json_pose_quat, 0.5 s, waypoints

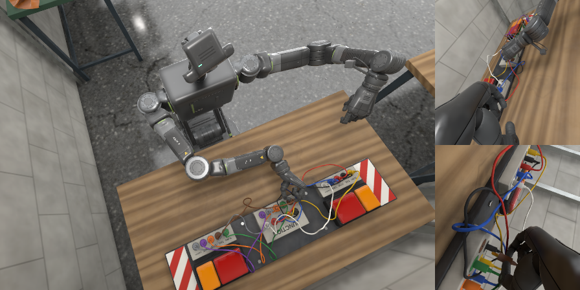R 643 152 926, 81 -47 -36, 51 86 0, 2, tips 18 34 106, 18 57 108, 7 46 61, -10 44 54, -22 42 49. L 419 473 1041, 0 0 -100, -70 71 0, 15, tips 17 -25 106, 17 -68 108, 6 -43 75, -10 -40 66, -21 -39 60. Base. Camera 555 -112 1781, -30 9 -95, 41 91 -4
{"right": {"position": [0.643, 0.152, 0.926], "rotation": [0.547, 0.217, 0.795, -0.147], "gripper": 0.002, "thumb": [0.018, 0.034, 0.106], "index": [0.018, 0.057, 0.108], "middle": [0.007, 0.046, 0.061], "ring": [-0.010, 0.044, 0.054], "little": [-0.022, 0.042, 0.049]}, "left": {"position": [0.419, 0.473, 1.041], "rotation": [0.002, 0.378, -0.926, 0.001], "gripper": 0.015, "thumb": [0.017, -0.025, 0.106], "index": [0.017, -0.068, 0.108], "middle": [0.006, -0.043, 0.075], "ring": [-0.010, -0.040, 0.066], "little": [-0.021, -0.039, 0.060]}, "base": [0.000, 0.000, 0.000]}

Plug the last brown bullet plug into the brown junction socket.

{"right": {"position": [0.642, 0.153, 0.916], "rotation": [0.561, 0.211, 0.786, -0.156], "gripper": 0.000, "thumb": [0.020, 0.049, 0.098], "index": [0.022, 0.042, 0.100], "little": [-0.022, 0.042, 0.050]}, "left": {"gripper": 0.016, "thumb": [0.017, -0.026, 0.106], "middle": [0.006, -0.044, 0.075], "little": [-0.021, -0.038, 0.060]}}
